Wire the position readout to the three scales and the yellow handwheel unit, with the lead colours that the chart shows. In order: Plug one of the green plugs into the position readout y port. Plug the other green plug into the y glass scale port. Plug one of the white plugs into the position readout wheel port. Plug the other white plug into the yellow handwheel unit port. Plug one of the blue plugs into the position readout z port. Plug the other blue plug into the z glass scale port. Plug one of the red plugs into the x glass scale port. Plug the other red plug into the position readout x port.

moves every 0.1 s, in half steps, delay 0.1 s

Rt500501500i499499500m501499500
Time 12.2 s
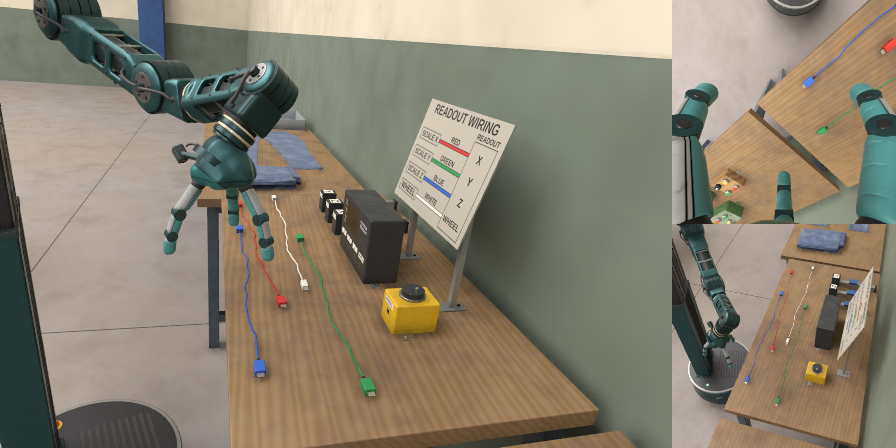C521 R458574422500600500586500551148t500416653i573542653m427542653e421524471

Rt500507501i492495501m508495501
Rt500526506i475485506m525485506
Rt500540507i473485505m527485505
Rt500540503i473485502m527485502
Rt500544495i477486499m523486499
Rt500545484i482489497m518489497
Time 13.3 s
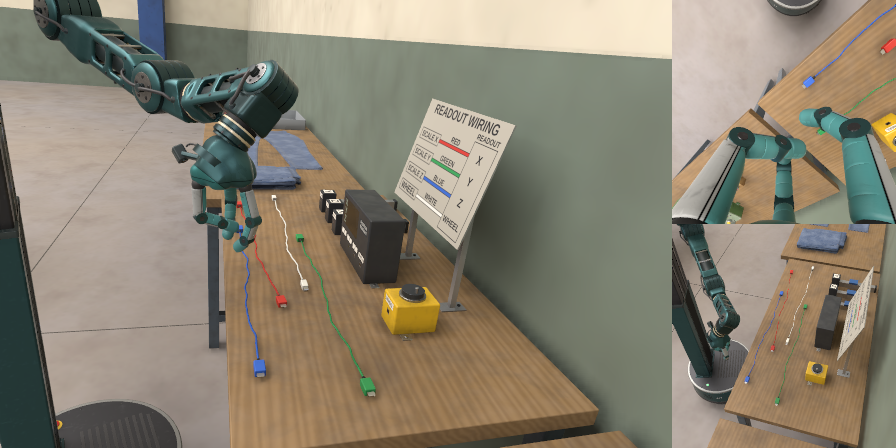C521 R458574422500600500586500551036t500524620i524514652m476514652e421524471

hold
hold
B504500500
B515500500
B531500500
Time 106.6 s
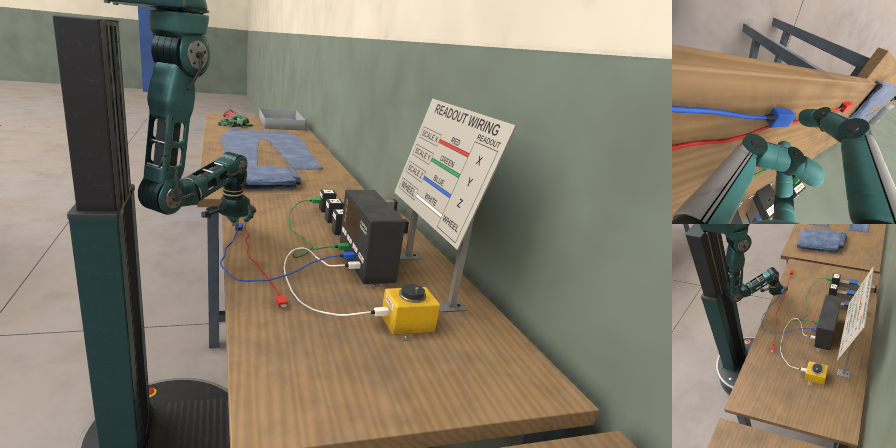C521 R431646611500577564500436577040t500529606i524514653m476514653e398597530

R500514498
R500504498
hold
hold
Ri492495500m509495500
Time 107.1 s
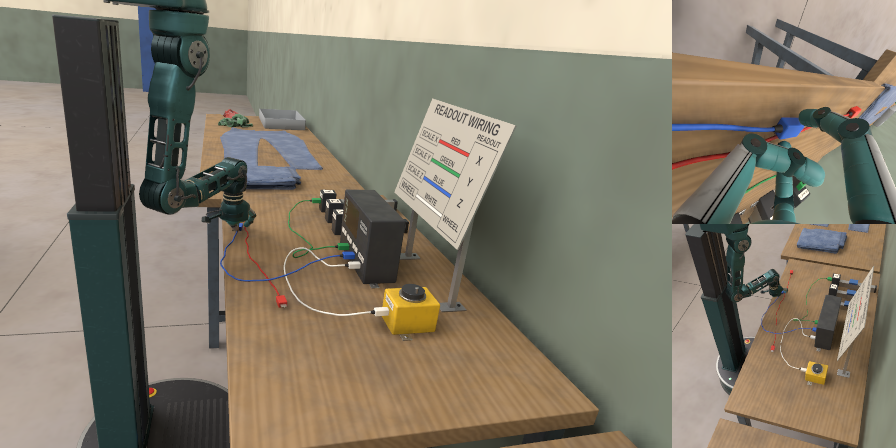C521 R431649611500577564500436577040t500529606i524514653m476514653e398596530

Ri483490496m516491497
Ri483490495m517490495
Ri482489493m518489493
Ri480488490m520489491
hold
Rm519489490
hold
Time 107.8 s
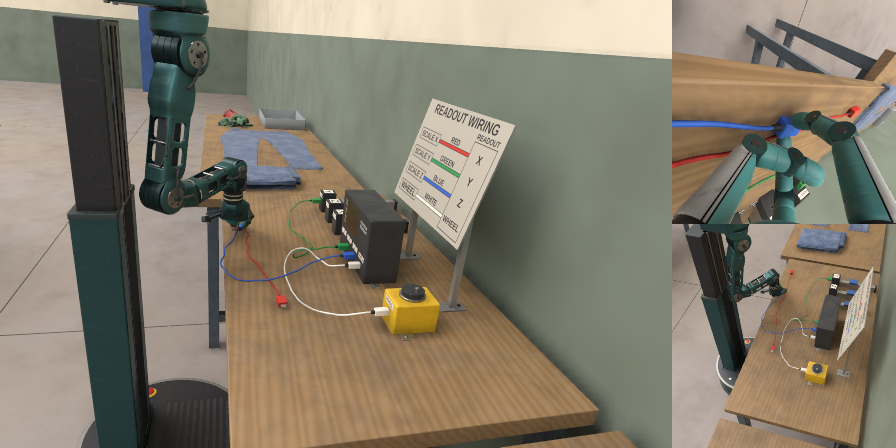C521 R431649611500577564500436577028t500529606i516509654m483510654e398596530

hold
hold
R500492500
R500482500502500500500
R502468500506500499500
R500460500506500499500
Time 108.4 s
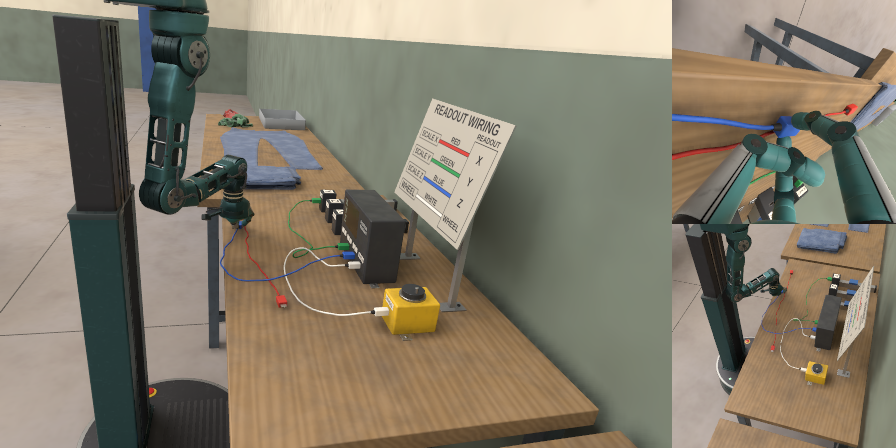C521 R431645611500575566500434575028t500529606i516509654m483510654e398596529

R500462500506500499500
R500472500
R500486500502500500500
hold
hold
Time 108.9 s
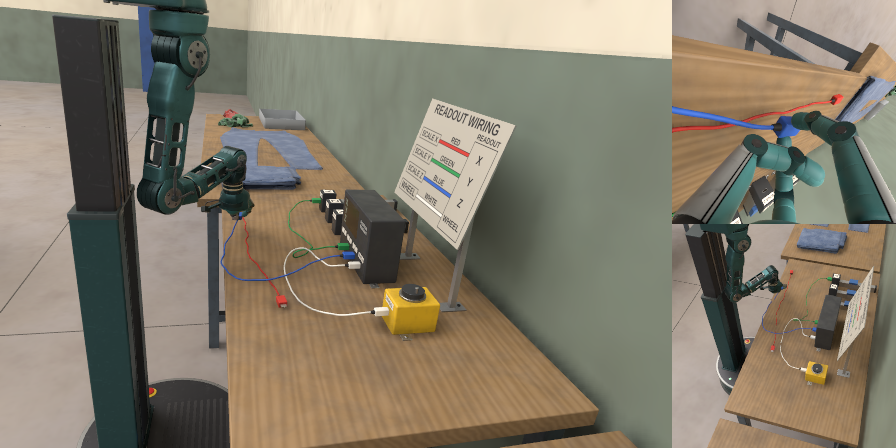C521 R431639611500573568500432573028t500529606i516509654m483510654e397596529

R505500503500504500500
R514498509502510500500
R529496519502520500500
R541496528502530500500
R555494537502542500500
R566492545502550498500
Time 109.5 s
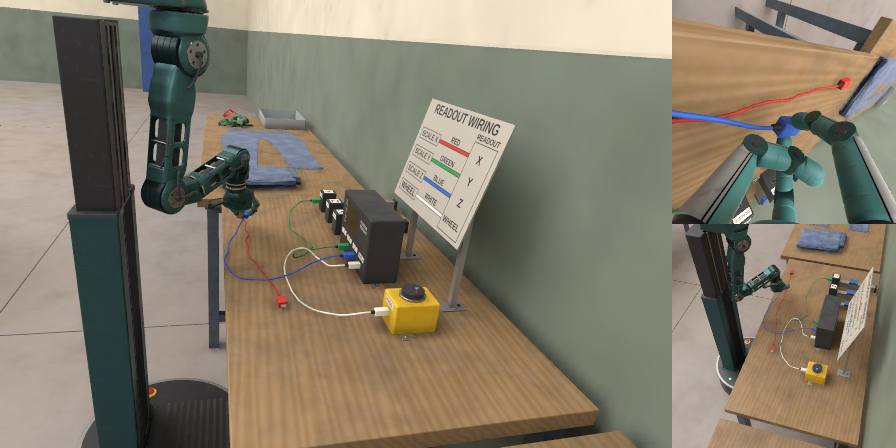C521 R438638615512572568513431571028t500529606i516509654m483510654e400597535

R573490551502554498500
R575490551502556498500
R577490552503556497500
R575490551503556497500
R575490551503556497500
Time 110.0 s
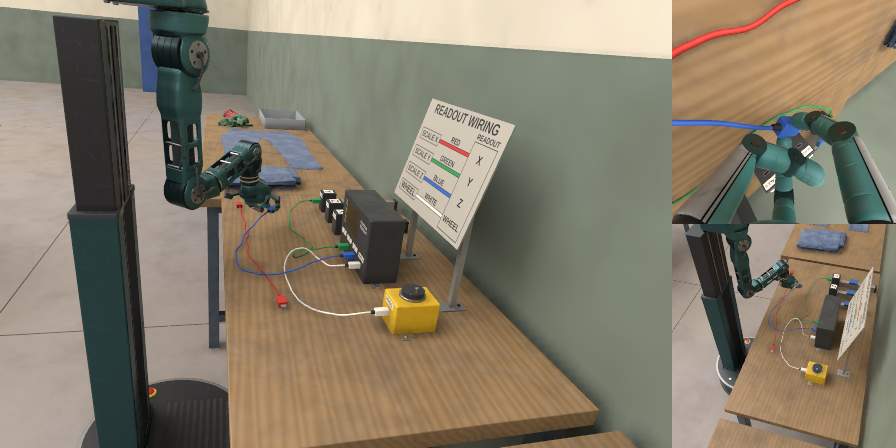C521 R459636628545570555544429555028t500529606i516509654m483510654e411598552

R575488551503556497500
R575488551503554497500
R571490551502552498500
R562492544502546498500
R550494534500536498500
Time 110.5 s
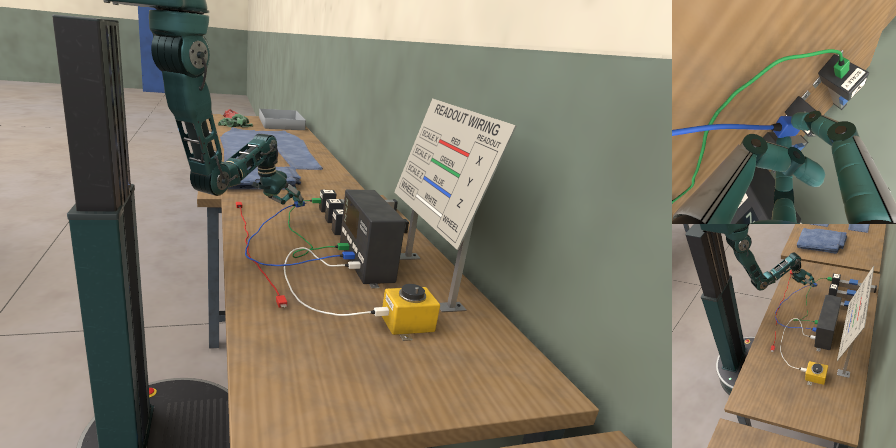C521 R479633641568568528563427526028t500529606i516509654m483510654e422592574

R532496521500524498500
R520496513500514498500
R509496504502506498500
R502498500
hold
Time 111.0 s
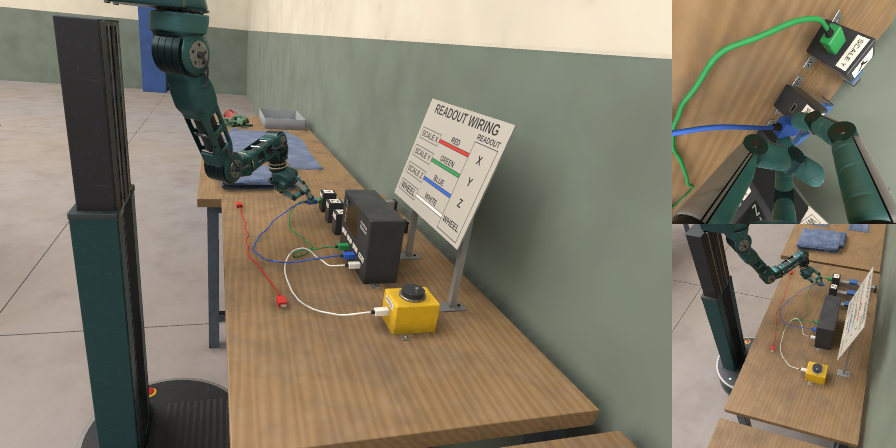C521 R486632645573567517565426515028t500529606i516509654m483510654e425589580

hold
R504508501497500505500
R510518502495500511500
R521532507494500517500
R529542507491500521500
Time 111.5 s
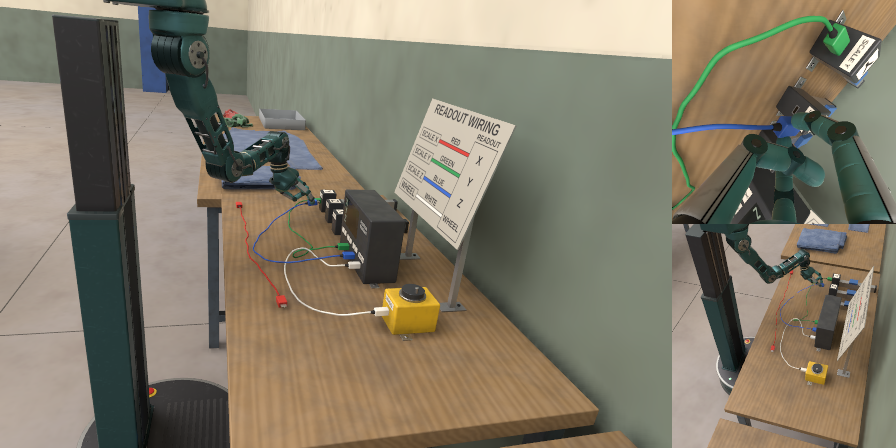C521 R487635645569571515569430516028t500529606i516509654m483510654e429587583

R529532507495500515500
R523514505498500508500
R514502503
hold
hold
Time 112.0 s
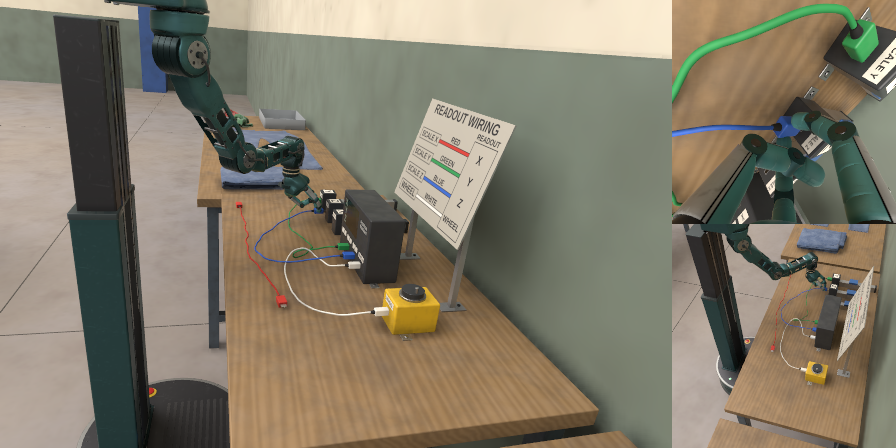C521 R493641647562578512575437519028t500529606i516509654m483510654e434583587

R504500501
R510500502
R513500505
R514500503
R514500503
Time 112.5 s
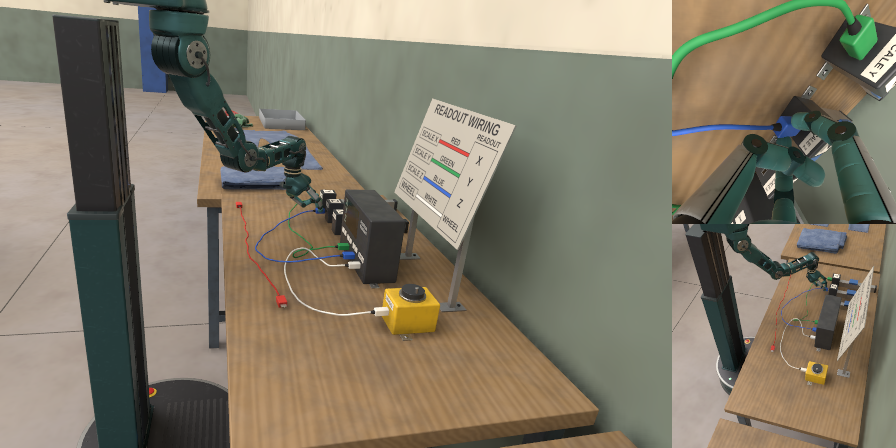C521 R494641647562578512575437519028t500529606i516509654m483510654e436582588

R514500503
R514502503
hold
hold
hold
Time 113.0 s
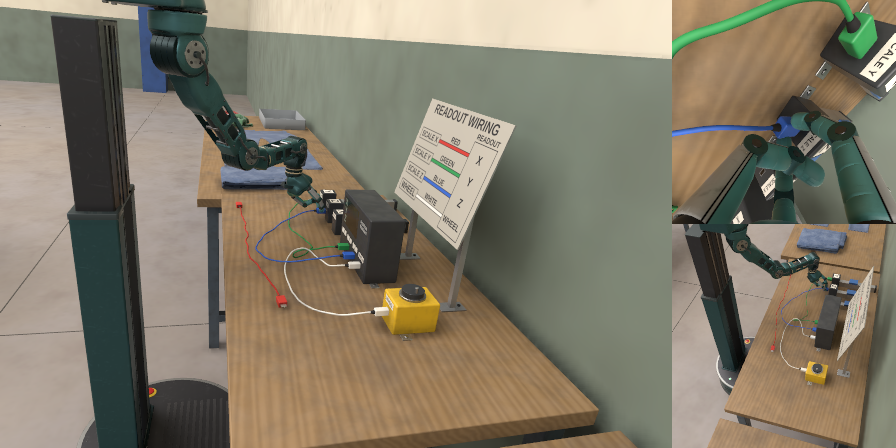C521 R495641647562578512575437519028t500529606i516509654m483510654e436581589

R514500503
R518502504
R521502505
R523504505
R525504506
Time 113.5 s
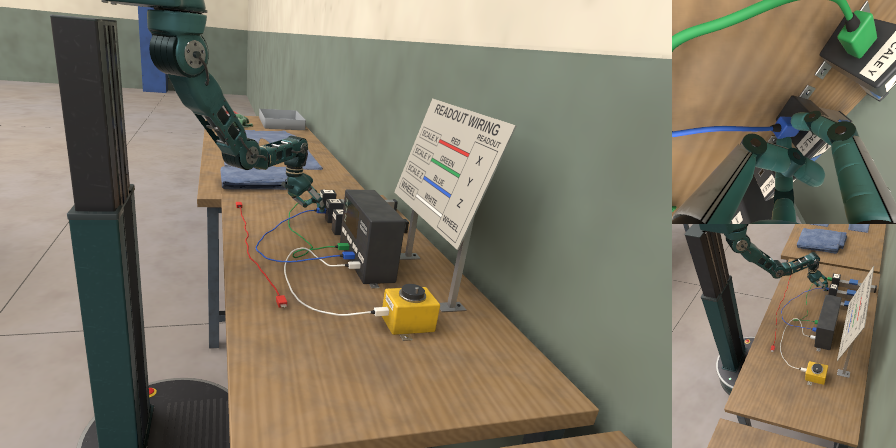C521 R496640647562578513575437519028t500529606i516509653m484510654e437580590

R521504505
hold
hold
R514502503
R508502502
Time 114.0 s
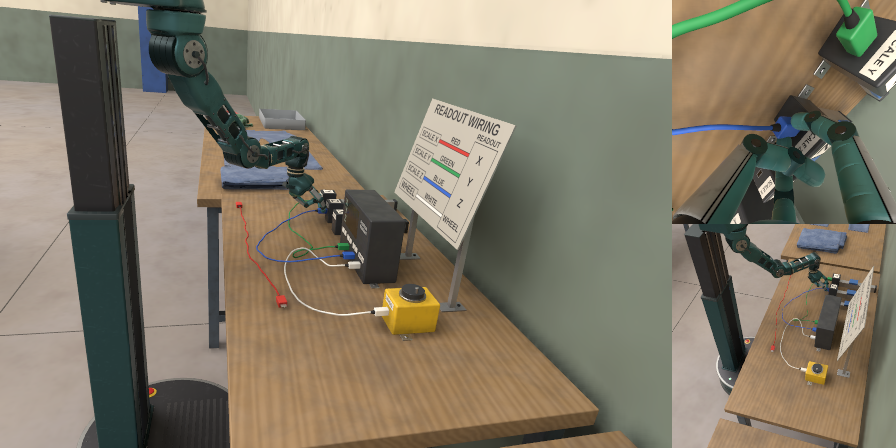C521 R496641647562578512575437519028t500529606i516509653m484509654e437580590

R502502500
R496500499
hold
hold
hold
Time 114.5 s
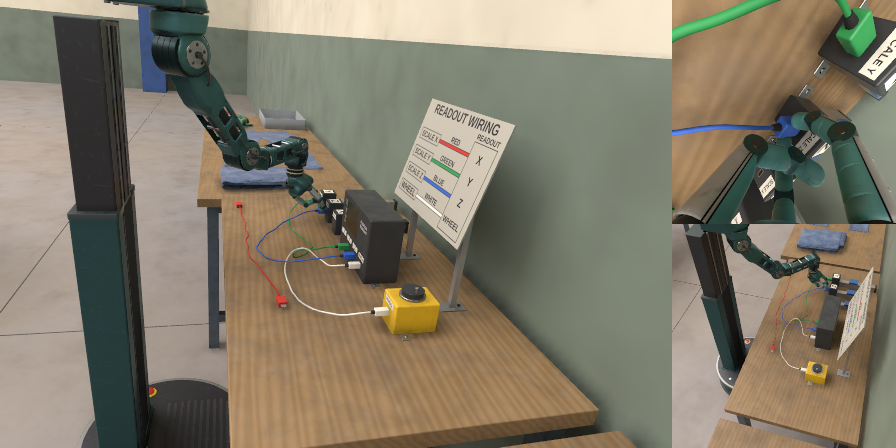C521 R496641647562577513575437518028t500529606i516509654m483510654e436581589

hold
R498502500
R496502499
hold
hold
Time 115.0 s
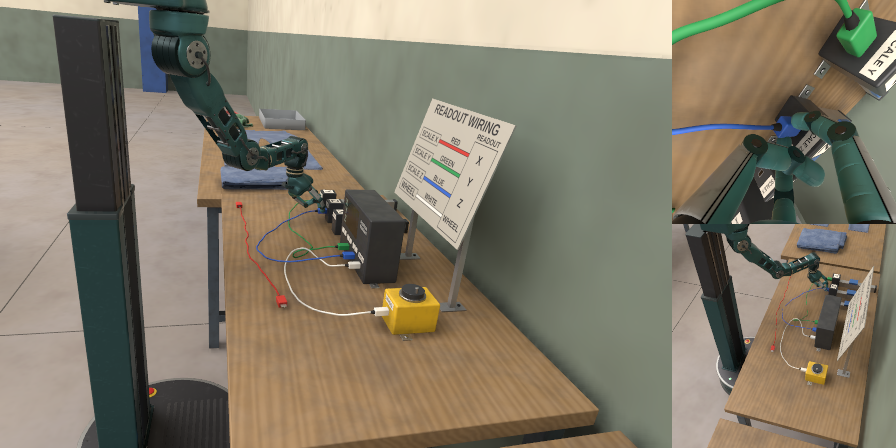C521 R496641647562577513575437518028t500529606i516509654m483510654e436581589

Ri499500498m499500499
Ri513508500m490506500
Ri512507498m486508499
Ri513508499m488507500
Ri502501500m498501500
Ri497498500m504498499
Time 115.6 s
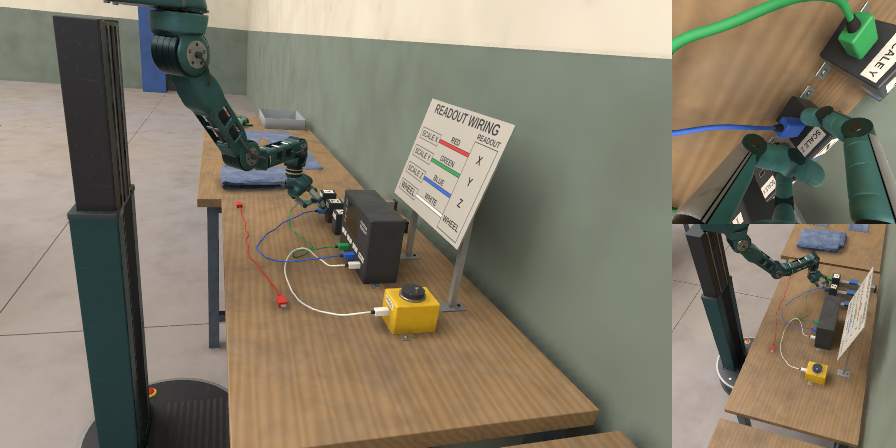C521 R495641647562577513575437519048t500529606i529517652m471517654e436581589

Ri495497500m506497499
hold
Ri498499500
hold
hold
hold
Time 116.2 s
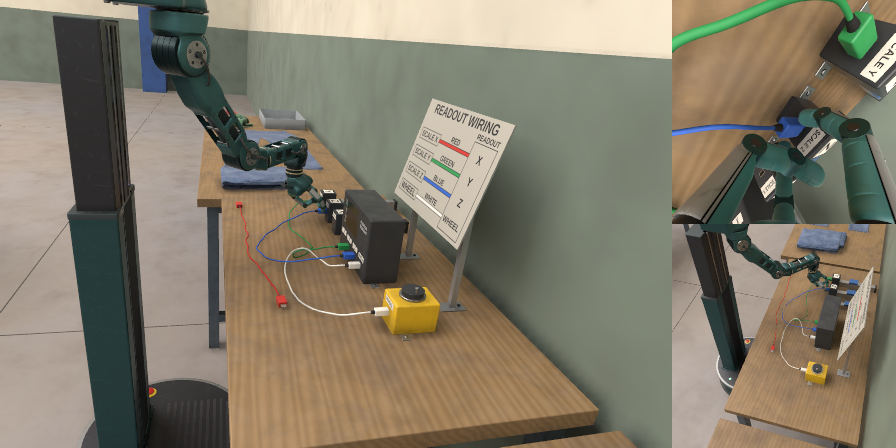C521 R495641647562577513575437518040t500529606i524514653m476514653e436581589

hold
R502500498
hold
hold
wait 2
R496490499500500498500
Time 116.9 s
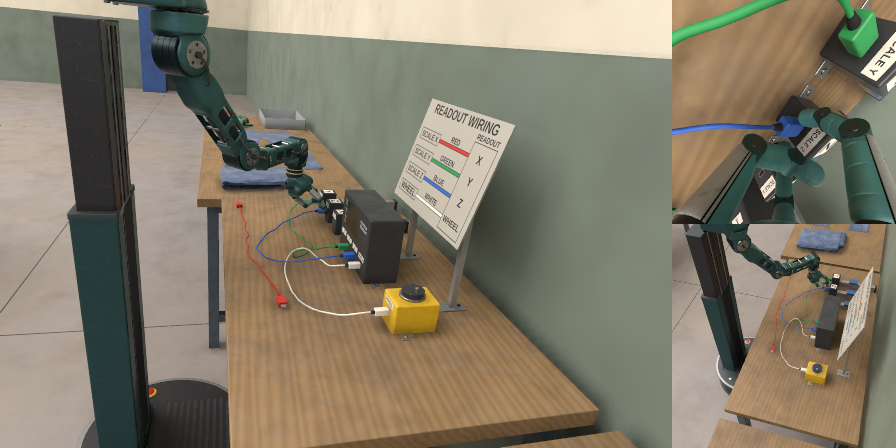C521 R496641647562577513575437518040t500529606i524514653m476514653e436581589

R490478500503500497500
R474468498503492495500
R455466500503480495500
R439478505503466495500
R430496511503454497500
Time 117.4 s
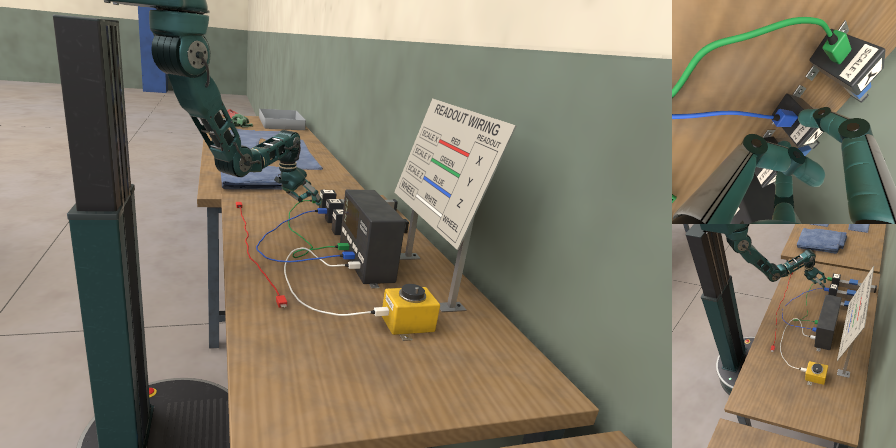C521 R489634648563575521571434524040t500529606i524514653m476514653e432585585

R423506514500448498500
R421508515500446500500
R423508516500444500500
R423508516500444500500
R423508516502446500500
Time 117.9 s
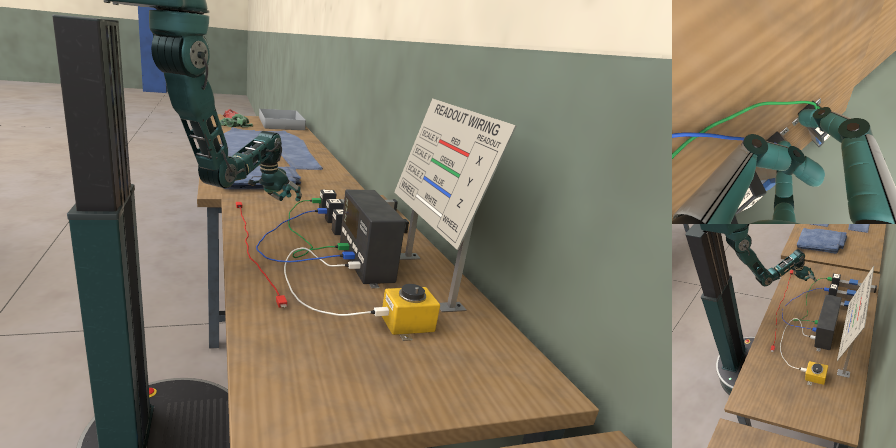C521 R466635653544574551548432556040t500529606i524514653m476514653e421592574

R421508515502444500500
R423508516502444500500
R422508518500444500500
R424508518500446500500
R424508518502446500500
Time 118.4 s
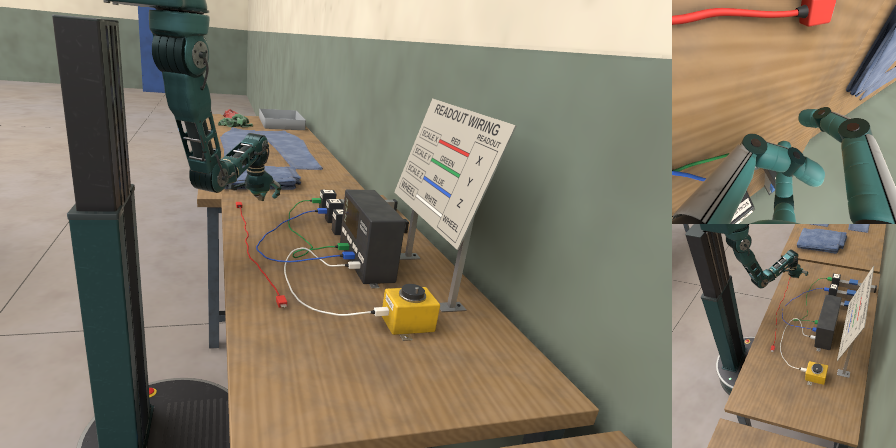C521 R444638658513573567514432572039t500529606i524514653m476514653e416594571

R425508516502446500500
R429506517502448500500
R439504515502456500500
R450504511500464500500
R466504507500474500500
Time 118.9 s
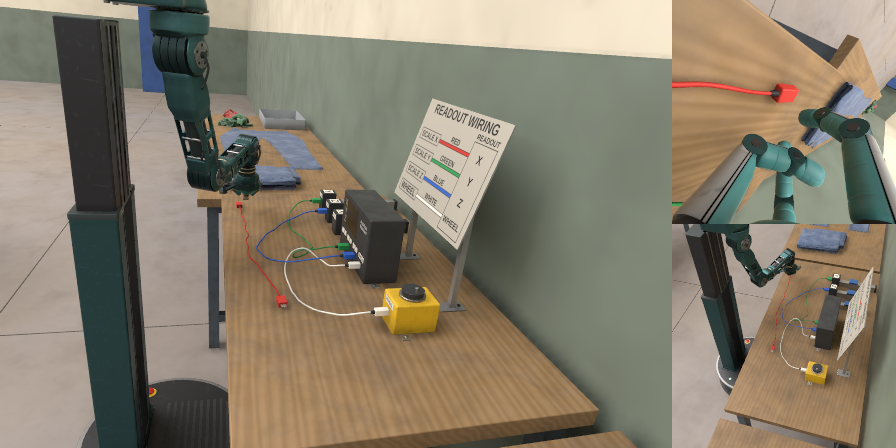C521 R426639662484572567483431570040t500529606i524514653m476514653e415594573

R480502506500484500500
R491500504
hold
hold
hold
R500510502496500499500
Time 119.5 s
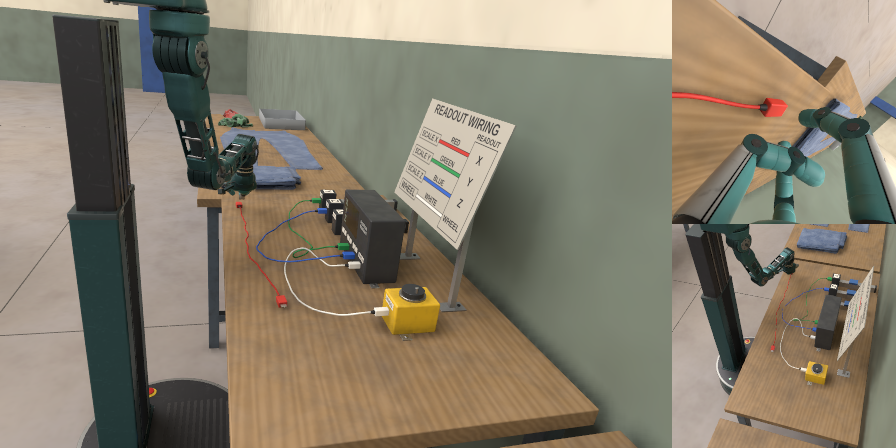C521 R423639663479572566478431569040t500529606i524514653m476514653e414593574

R499522504492500498500
R497534505492502498500
R497540503494502499500
R500536502
R500526500498500500500
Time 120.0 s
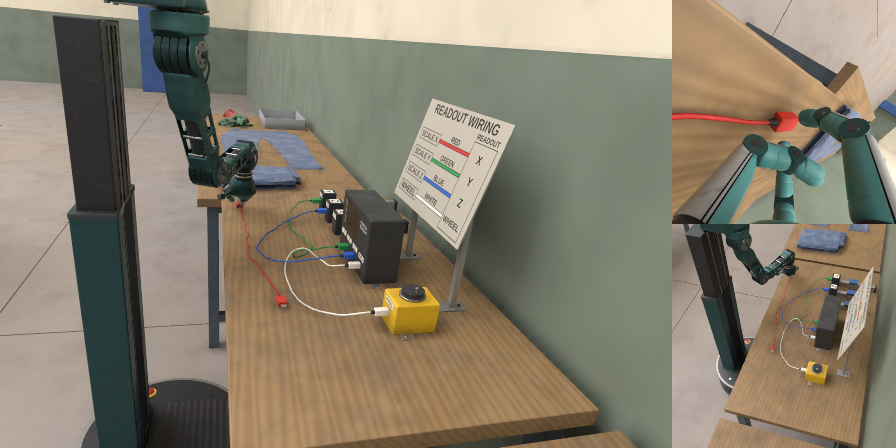C521 R422648664480576562478435573040t500529606i524514653m476514653e415592577

R500514500
hold
hold
hold
Ri488493501m512493501
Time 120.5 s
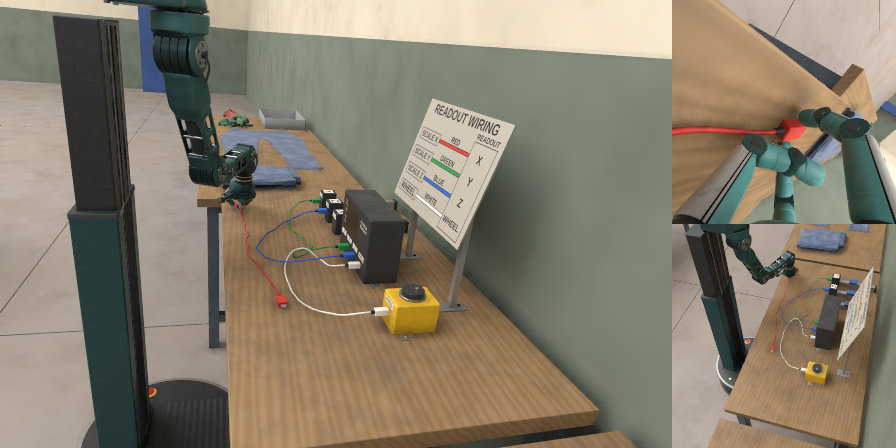C521 R422650664480576561478435573039t500529606i524514653m476514653e415592577

Ri484491496m516490496
Ri482490494m518490494
Ri480488490m521488490
Ri478487488m522487487
Ri478487487
hold
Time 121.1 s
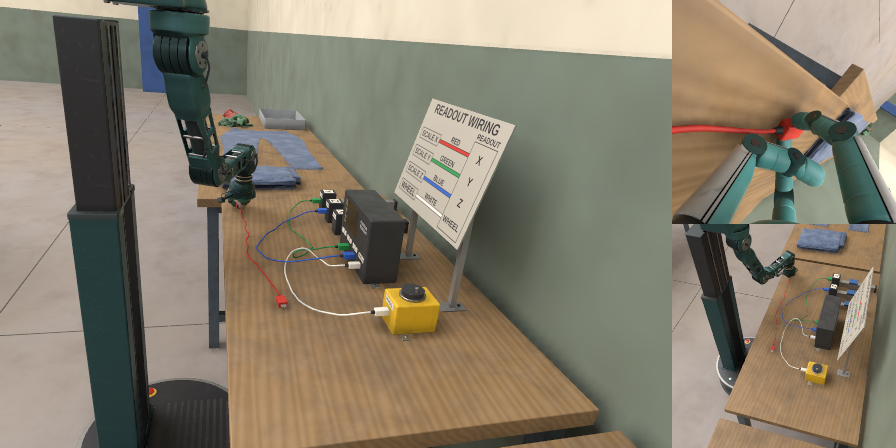C521 R422650664480576562478435573028t500529606i516509653m484509654e415592577

hold
hold
R500492498
R500480498502500500500
R500466500506500501500
R500458500508500502500
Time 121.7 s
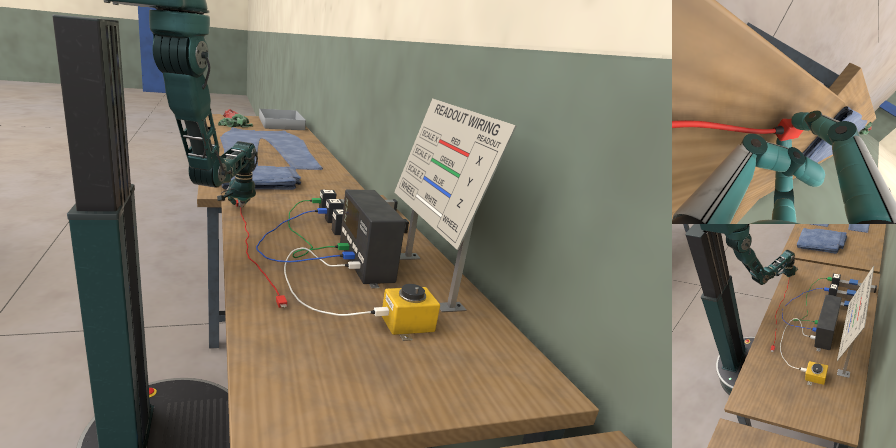C521 R422646664480575563478434572028t500529606i516509653m484509654e414593576

R500462500506500501500
R500474500504500501500
R500486500
hold
hold
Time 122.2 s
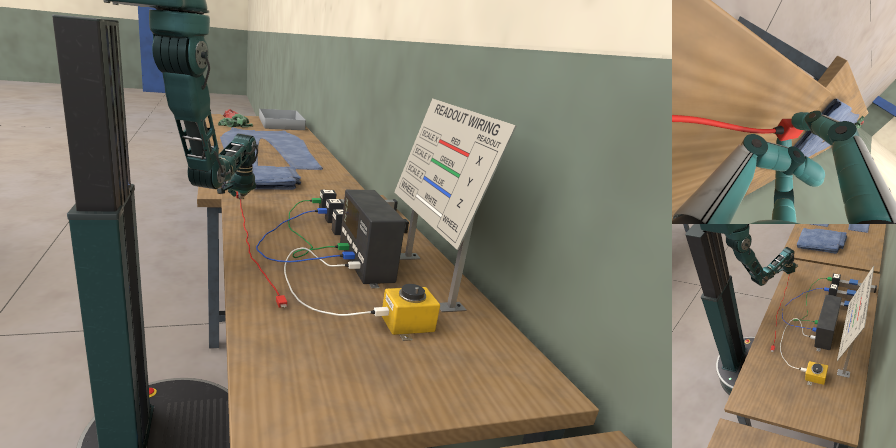C521 R422640664480573565478432570028t500529606i516509653m484509654e414593575

hold
R507500495500504500500
R517498489500512500500
R532496476502522500500
R546494467502534500500
R563494457502544500500
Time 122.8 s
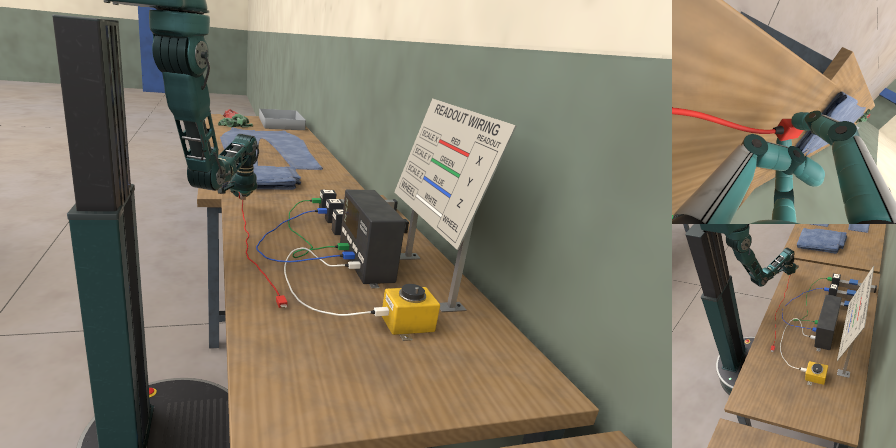C521 R427639661487572568487431571028t500529606i516509653m484509654e414595570

R575492449504552501500
R578492444504556501500
R580492444502558498500
R582492446502560498500
R582490446502558498500
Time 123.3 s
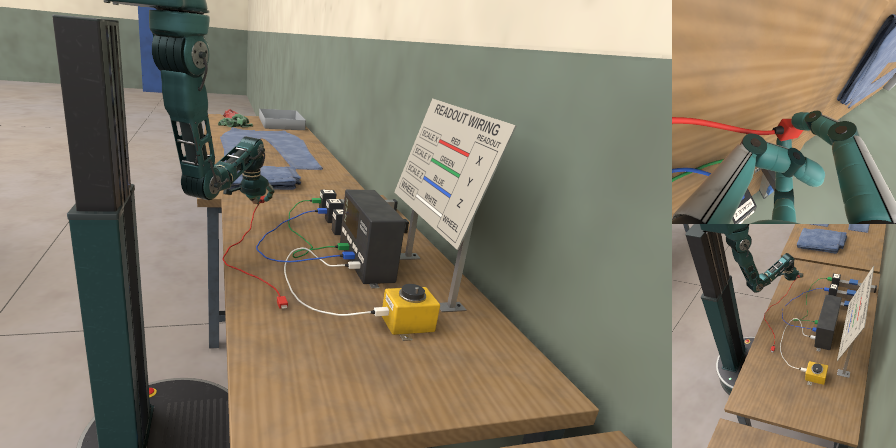C521 R446637648518571568518429568028t500529606i516509653m484509654e414597561

R582490446502558498500
R582492446502558498500
R582492446502560498500
R583490449500560498500
R583490451501558496500
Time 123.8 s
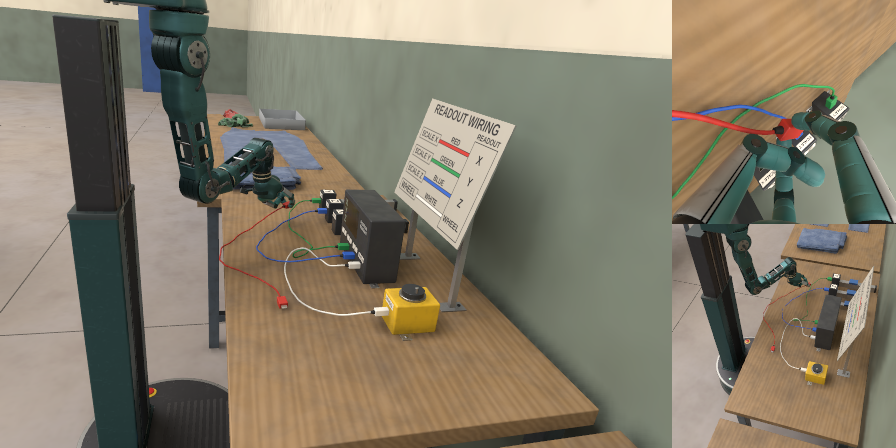C521 R469635633552569551550428547028t500529606i516509653m484509654e414597557

R578492452501554496500
R569492458500548498500
R557492466500540498500
R538496476500528498500
R522498484500516498500
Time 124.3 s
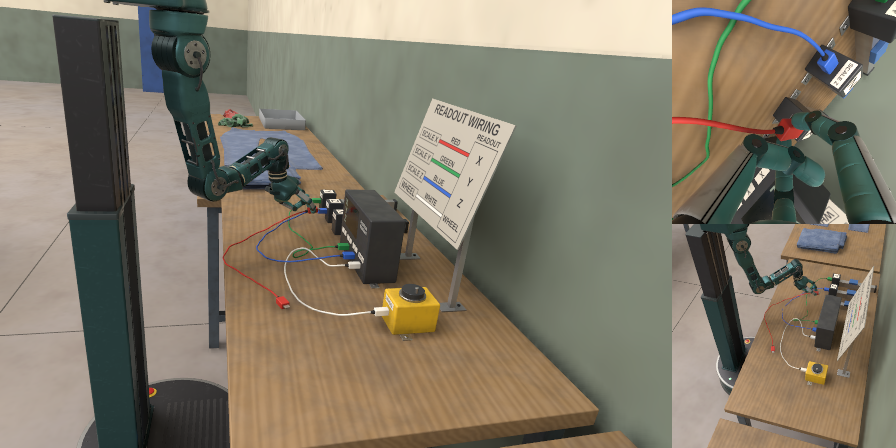C521 R489633620570568522565426519028t500529606i516509653m484509654e419596561

R510498492
R502498498498502500500
hold
R500500502500500500500
R500502500
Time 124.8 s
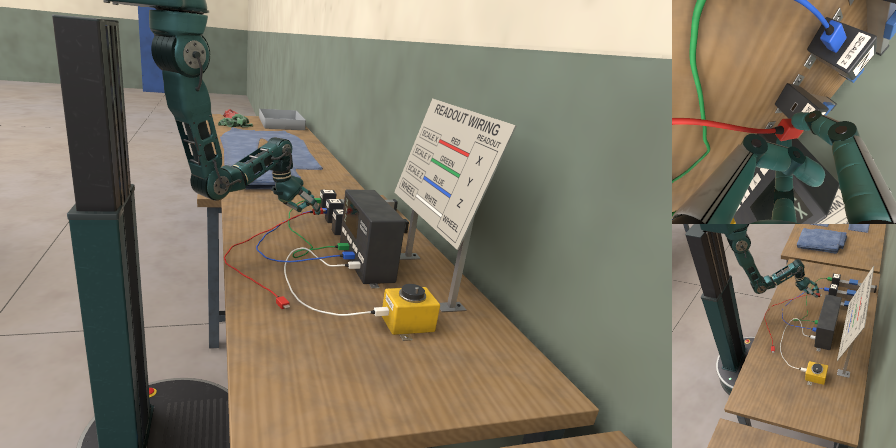C521 R492632618572567516566426515028t500529606i516509653m484509654e421596562

R504510501499500504500
R509522504498500508500
R521536509497498514500
R529546508496498520500
R531534509
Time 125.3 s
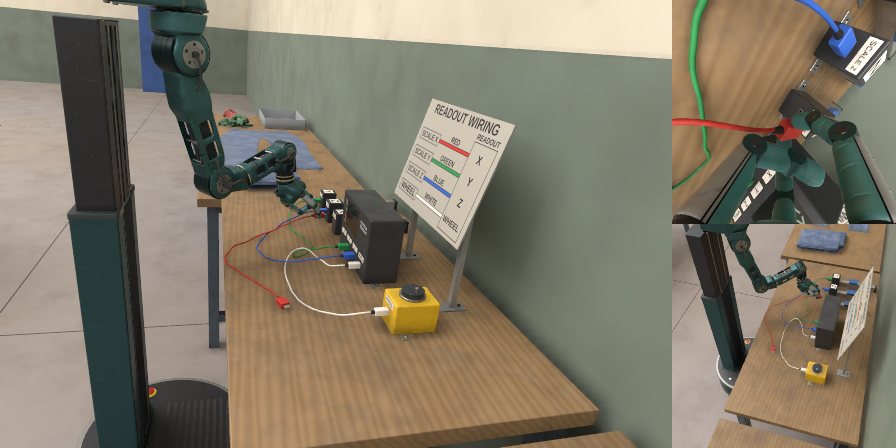C521 R495638619567573516571431516028t500529606i516509653m484509654e426594566

R525516508499500506500
R514504503
hold
hold
hold
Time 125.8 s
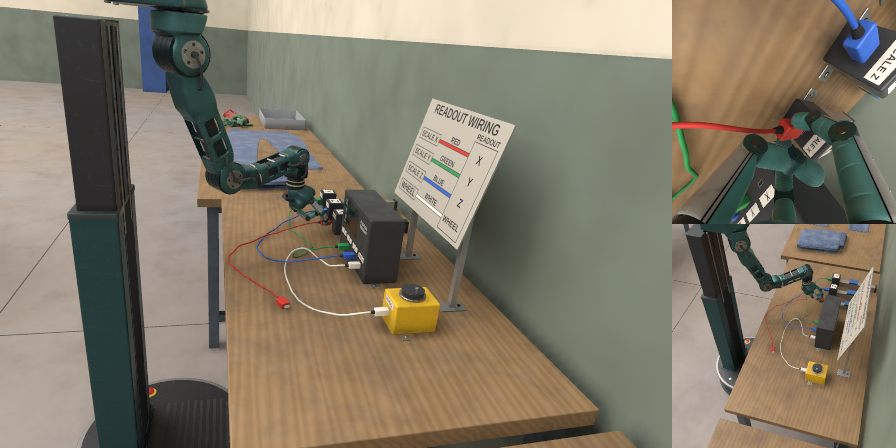C521 R499642620564576515574435517028t500529606i516509653m484509654e429593568

R504500501
R510500502
R514500503
R512500503
R514500503500500500500
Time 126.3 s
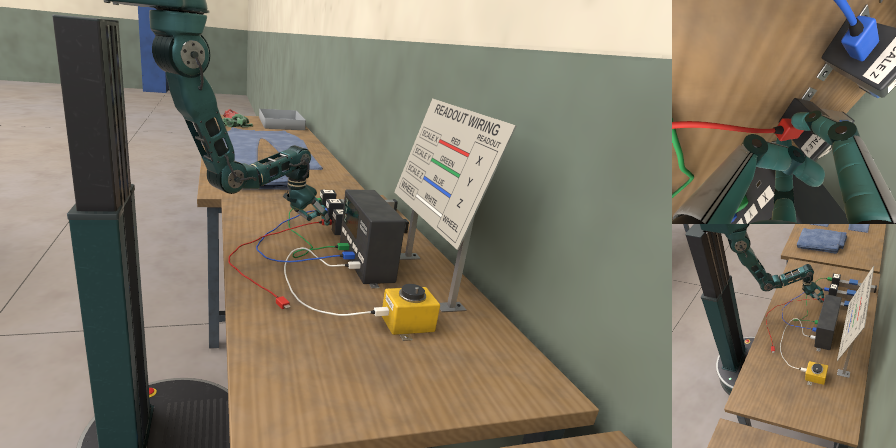C521 R500642620563576515574435517028t500529606i516509653m484509653e430592568

R516500503
R516500503
hold
hold
R515500505
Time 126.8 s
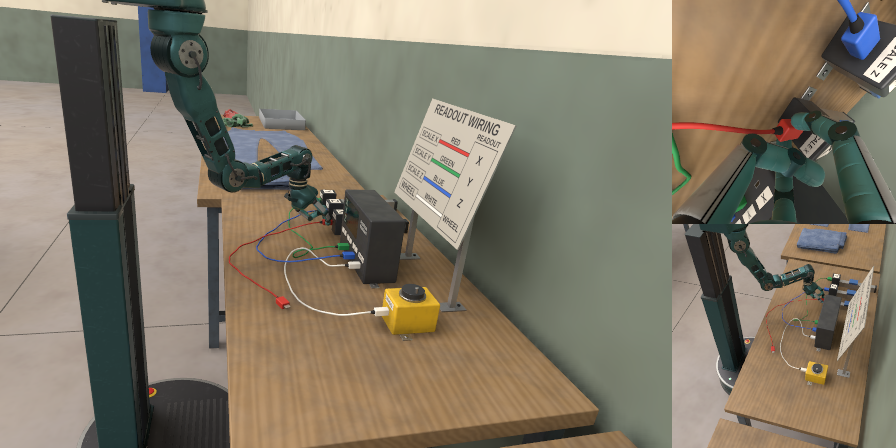C521 R501642620563576515574435518028t500529606i516509653m484509653e431592569

R519502506
R521500507
R523500507
R527502508
R529502508
